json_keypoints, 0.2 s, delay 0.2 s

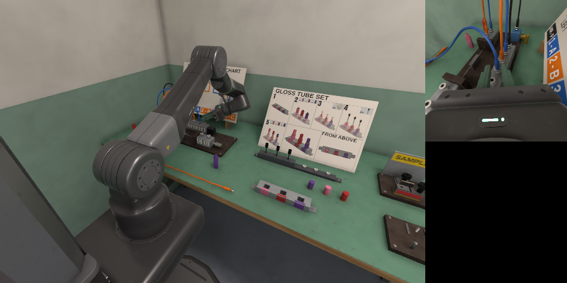R 669 185 97, -34 85 -40, 93 37 -1, 22. Base. Camera -140 -344 562, 72 43 -54, 50 -87 -2
{"arm": {"points": [709.7, 82.9, 144.9, 649.0, 177.3, 97.5, 688.2, 192.9, 97.2]}, "base": [0.0, 0.0, 0.000]}

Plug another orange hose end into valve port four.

{"arm": {"points": [651.5, 49.6, 192.9, 591.3, 130.4, 124.3, 631.1, 141.2, 115.1]}}
